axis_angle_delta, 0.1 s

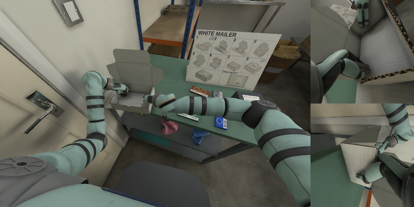R 496 128 39, 71 1 -70, 1 100 2, 3, tips 13 32 103, 21 47 103, 4 49 104. L 508 307 15, 13 4 -99, -56 83 -4, 0, tips 12 -33 103, 16 -43 104, 4 -44 105. Base. Camera 135 14 502, 57 15 -81, 21 -98 -3

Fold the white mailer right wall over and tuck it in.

right position: 0.0 0.2 -0.9; rotation: -0.26 0.97 -0.04 0.4; gripper: 0.0; thumb: 0.0 1.3 -0.5; index: -0.4 -0.1 -0.1; middle: 0.0 -0.2 -0.1
left position: 0.0 0.2 -1.2; rotation: -0.22 0.93 -0.29 0.5; thumb: 0.2 -1.7 -0.7; index: 0.0 1.1 -0.5; middle: 0.0 0.7 -0.4
base: 0.0 0.0 0.0
